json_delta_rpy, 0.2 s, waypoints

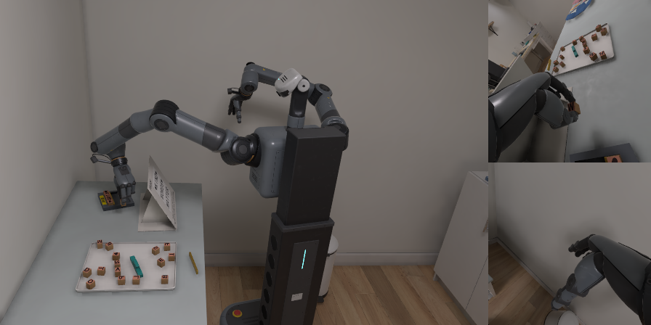R 498 86 331, 0 0 -100, 100 0 0, 96, tips 17 -13 122, 29 106 123, 6 107 125, -18 107 121. L 238 626 85, -1 0 -100, 94 35 -1, 7, tips 16 -31 123, 25 -63 125, 6 -45 64, -13 -42 57. Base. Camera -1256 693 959, 85 -32 -42, -32 -94 8

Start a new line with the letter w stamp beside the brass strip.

{"right": {"position": {"x": -0.2, "y": -0.2, "z": 0.3}}, "left": {"position": {"x": 42.9, "y": 4.9, "z": 0.7}, "rotation": {"roll": 0.0, "pitch": 0.0, "yaw": -21.0}, "grip": 0.00, "thumb": {"thumb_x": 1.1, "thumb_y": -9.7, "thumb_z": -2.6}, "index": {"index_x": -1.0, "index_y": 9.6, "index_z": -2.9}, "middle": {"middle_x": 0.0, "middle_y": 0.0, "middle_z": -0.1}, "ring": {"ring_x": 0.3, "ring_y": 0.9, "ring_z": 0.8}}}
